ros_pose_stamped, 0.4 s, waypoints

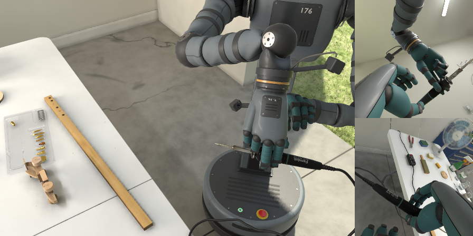R 552 -38 237, -8 1 -100, 100 1 -8, 16, tips 15 31 124, 23 62 125, 6 62 125, -10 43 55, -22 42 51. L 486 -3 241, 98 19 -9, -9 1 -100, 39, tips 15 -20 124, 21 -74 126, 4 -74 125, -12 -74 121, -28 -76 109. Camera 1064 -104 771, -73 -17 -67, -22 98 0
right_pose: {position: {x: 0.5521, y: -0.0375, z: 0.2374}, orientation: {x: -0.704, y: -0.709, z: 0.023, w: 0.034}}
right_gripper: {position: 0.0160}
right_thumb: {thumb_x: 0.0154, thumb_y: 0.0310, thumb_z: 0.1242}
right_index: {index_x: 0.0235, index_y: 0.0621, index_z: 0.1251}
right_middle: {middle_x: 0.0058, middle_y: 0.0619, middle_z: 0.1251}
right_ring: {ring_x: -0.0100, ring_y: 0.0431, ring_z: 0.0555}
right_little: {little_x: -0.0218, little_y: 0.0418, little_z: 0.0508}
left_pose: {position: {x: 0.4860, y: -0.0026, z: 0.2415}, orientation: {x: -0.565, y: 0.476, z: -0.422, w: 0.526}}
left_gripper: {position: 0.0389}
left_thumb: {thumb_x: 0.0148, thumb_y: -0.0197, thumb_z: 0.1244}
left_index: {index_x: 0.0212, index_y: -0.0735, index_z: 0.1259}
left_middle: {middle_x: 0.0038, middle_y: -0.0738, middle_z: 0.1250}
left_ring: {ring_x: -0.0121, ring_y: -0.0738, ring_z: 0.1212}
left_little: {little_x: -0.0279, little_y: -0.0762, little_z: 0.1095}

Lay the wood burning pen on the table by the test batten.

right_pose: {position: {x: 0.5888, y: -0.1707, z: 0.1822}, orientation: {x: -0.735, y: -0.678, z: -0.005, w: 0.001}}
right_gripper: {position: 0.0008}
right_thumb: {thumb_x: 0.0159, thumb_y: 0.0441, thumb_z: 0.1202}
right_index: {index_x: 0.0225, index_y: 0.0549, index_z: 0.1224}
right_middle: {middle_x: 0.0061, middle_y: 0.0552, middle_z: 0.1221}
right_ring: {ring_x: -0.0101, ring_y: 0.0430, ring_z: 0.0555}
right_little: {little_x: -0.0215, little_y: 0.0418, little_z: 0.0508}
left_pose: {position: {x: 0.4384, y: 0.0794, z: 0.2535}, orientation: {x: -0.565, y: 0.476, z: -0.422, w: 0.526}}
left_thumb: {thumb_x: 0.0152, thumb_y: -0.0195, thumb_z: 0.1244}
left_middle: {middle_x: 0.0038, middle_y: -0.0738, middle_z: 0.1249}
left_ring: {ring_x: -0.0120, ring_y: -0.0730, ring_z: 0.1215}
left_little: {little_x: -0.0279, little_y: -0.0764, little_z: 0.1095}
